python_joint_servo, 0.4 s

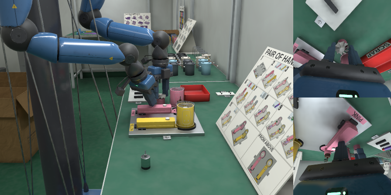R joints -51 -9 90 16 -55 -32, 289 119 854, 12 50 -86, -97 23 0, 0. L joints 11 -27 107 0 -81 -35, 251 251 841, 0 0 -100, 39 92 0, 41. Torso joints 829. Base. Camera 796 -737 1201, -50 81 -31, 85 52 -2
right.servo_j([-0.883, -0.152, 1.578, 0.280, -0.957, -0.566])
right.gripper.move(0.000)
left.servo_j([0.201, -0.468, 1.873, -0.001, -1.408, -0.606])
left.gripper.move(0.041)
torso.move(0.829)
base.move(0.000, 0.000, 0.000)

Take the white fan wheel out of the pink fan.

right.servo_j([-0.854, -0.132, 1.666, 0.251, -1.129, -0.566])
right.gripper.move(0.040)
left.servo_j([0.205, -0.468, 1.873, -0.001, -1.405, -0.610])
left.gripper.move(0.058)
